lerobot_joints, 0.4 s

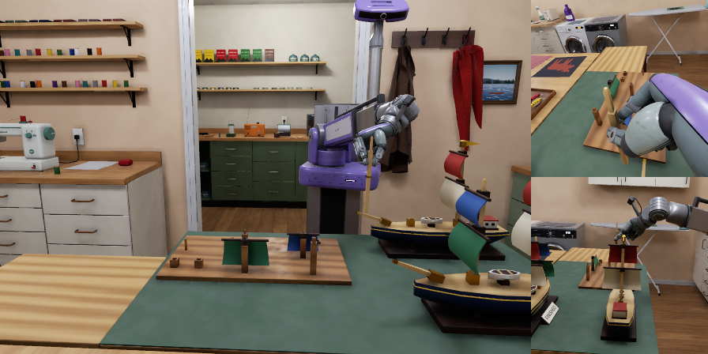R joints -31 103 118 -50 -77 124, 727 226 255, 69 16 -70, 23 -97 0, 0, tips 15 41 122, 17 59 122, 7 32 71, -8 28 65, -16 31 56. Torso joints 615. Base. Camera 1688 287 406, -92 -33 -20, -34 94 0
{"j1.pos": -30.7, "j2.pos": 102.6, "j3.pos": 117.7, "j4.pos": -49.9, "j5.pos": -76.6, "j6.pos": 123.7, "grip.pos": 0, "thumb_x.pos": 15.4, "thumb_y.pos": 40.8, "thumb_z.pos": 121.7, "index_x.pos": 16.6, "index_y.pos": 59.5, "index_z.pos": 121.8, "middle_x.pos": 7.0, "middle_y.pos": 32.4, "middle_z.pos": 71.1, "ring_x.pos": -8.0, "ring_y.pos": 28.2, "ring_z.pos": 65.1, "little_x.pos": -16.5, "little_y.pos": 30.7, "little_z.pos": 56.5, "t1.pos": 615.4, "forward.pos": 0.0, "left.pos": 0.0, "turn_left.pos": 0.0}

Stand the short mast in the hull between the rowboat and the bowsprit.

{"j1.pos": -40.4, "j2.pos": 102.6, "j3.pos": 122.7, "j4.pos": -52.8, "j5.pos": -83.9, "j6.pos": 129.6, "grip.pos": 0, "thumb_x.pos": 16.7, "thumb_y.pos": 55.4, "thumb_z.pos": 115.5, "index_x.pos": 18.5, "index_y.pos": 46.0, "index_z.pos": 117.9, "middle_x.pos": 7.1, "middle_y.pos": 32.2, "middle_z.pos": 70.7, "ring_x.pos": -8.2, "ring_y.pos": 28.3, "ring_z.pos": 63.2, "little_x.pos": -16.0, "little_y.pos": 30.7, "little_z.pos": 57.4, "t1.pos": 615.4, "forward.pos": 0.0, "left.pos": 0.0, "turn_left.pos": 0.0}
